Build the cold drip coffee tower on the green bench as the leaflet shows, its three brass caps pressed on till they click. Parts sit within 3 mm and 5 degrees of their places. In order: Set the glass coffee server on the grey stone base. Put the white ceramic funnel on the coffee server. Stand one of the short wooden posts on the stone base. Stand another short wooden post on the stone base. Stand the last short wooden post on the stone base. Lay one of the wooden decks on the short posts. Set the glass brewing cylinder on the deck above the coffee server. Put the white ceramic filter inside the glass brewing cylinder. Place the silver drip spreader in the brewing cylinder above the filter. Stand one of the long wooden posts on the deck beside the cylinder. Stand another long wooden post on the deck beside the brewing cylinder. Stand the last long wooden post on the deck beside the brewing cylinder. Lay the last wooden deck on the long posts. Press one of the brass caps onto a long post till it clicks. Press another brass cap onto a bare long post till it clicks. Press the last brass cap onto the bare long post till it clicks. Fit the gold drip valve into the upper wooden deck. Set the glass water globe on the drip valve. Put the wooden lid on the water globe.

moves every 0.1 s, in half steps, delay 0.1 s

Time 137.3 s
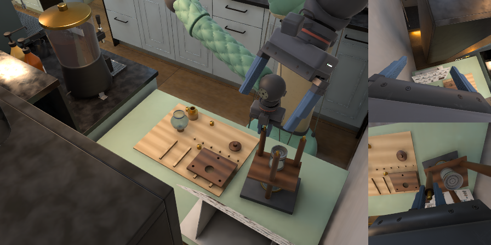C546 R558724445500600500587500451020e489632546 L528600351451581467451506587110e591554494

hold
R501498504
hold
hold
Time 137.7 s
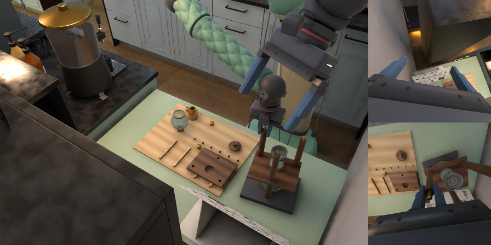C546 R558724445500600500587500451020e489632546 L528600351451581467451506587110e591554494

R500498503500500500518
hold
hold
hold
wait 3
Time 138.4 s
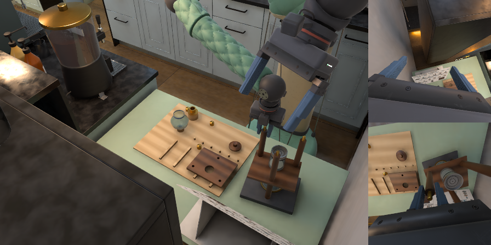C546 R558724445500600500587500451038e489632546 L528600351451581467451506587110e591554494

hold
R502490503
R502470503
R500444503
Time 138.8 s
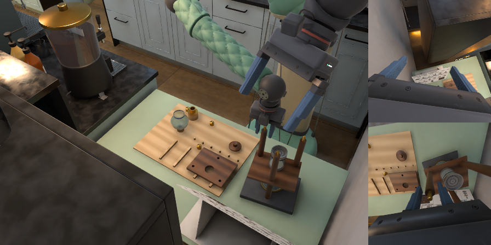C546 R558723445500600500587500451038e489632546 L528600351451581467451506587110e591554494

R495422503500502500503
R486416508500502500511
R453438514500502500500
R422466521500502500508
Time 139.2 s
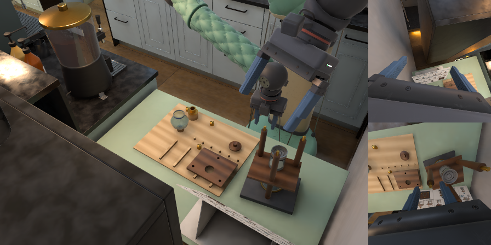C546 R555708446500600500587500450049e485623549 L528600351451581467451506587110e591554494

R403498525502504499500e460506541
R398516526500504500509
R400532525500504500500
R404542524500502500508
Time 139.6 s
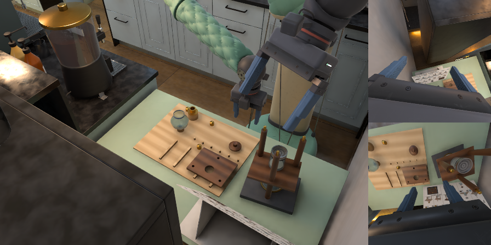C546 R535709450500600500586500448066e475623560 L527601351451581467451506587110e591555493

R411550524500502500500
R419556524500504500508
R425566522
R433570516498504501500
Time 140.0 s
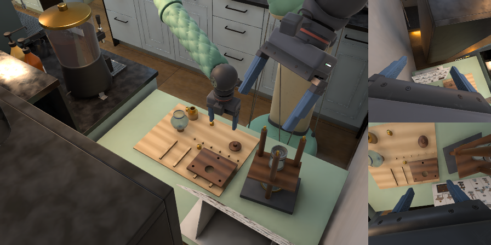C546 R516720455501600500584500446082e469630568 L527600351451581467451506587110e591555494

R446572514
R454572511501502502500e508546497
R463574510501502502500e513548488
R469576508
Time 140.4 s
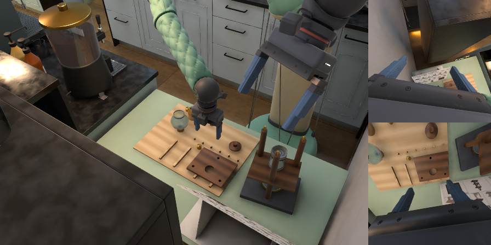C546 R505736457500600500583500445082e468638571 L527600351451581467451506587110e591555494

R474580509498504501500
R480578507
R485580506500502500500
R488580504500502500500
